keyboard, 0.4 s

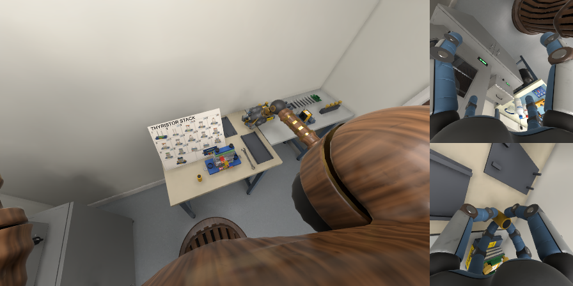R 237 764 733, -39 82 43, 5 -45 89, 26, tips 0 -24 178, 23 -1 177, 0 22 178, -23 0 179. L -523 337 -184, 0 100 0, 93 0 38, 195, tips 0 110 179, 110 0 179, 0 -110 179, -110 0 179. Base. Head -22 55. Camera 851, 0 82 57, 100 0 0

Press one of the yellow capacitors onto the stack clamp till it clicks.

R> a22 r6 s60 k2 q14 l3 x15
